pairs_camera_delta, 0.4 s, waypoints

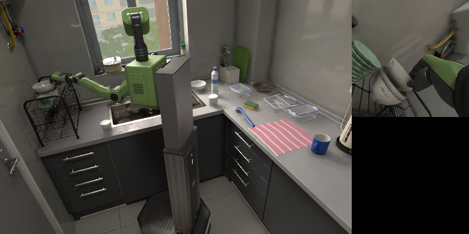R -836 -226 1565, -64 35 68, -73 -55 -41, 0, tips 13 43 123, 19 54 124, 4 56 126, -11 45 120. Base. Camera 1710, -8 -86 -51

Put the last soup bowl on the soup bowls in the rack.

position x=+2 y=+19 z=+9 rotation rx=-0.3 ry=-0.7 rz=+1.3 thumb thumb_x=+3 thumb_y=+30 thumb_z=-16 index index_x=+0 index_y=-22 index_z=-11 middle middle_x=+1 middle_y=-23 middle_z=-15 ring ring_x=-1 ring_y=+2 ring_z=+1 | base forward=+0 left=+0 turn_left=+0.0
